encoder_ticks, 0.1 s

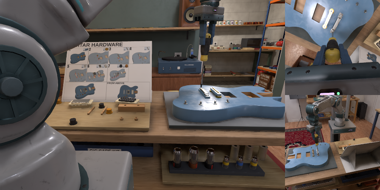R joints 28 49 -17 45 14 87 107, 604 -352 1121, 0 0 -100, -54 84 0, 31. Torso joints 547. Camera -96 -152 1134, 95 7 -31, 7 -100 -2
2370,2608,1858,2564,2202,3042,3265,31,547

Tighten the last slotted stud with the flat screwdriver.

2395,2610,1918,2553,2158,3042,2950,22,547
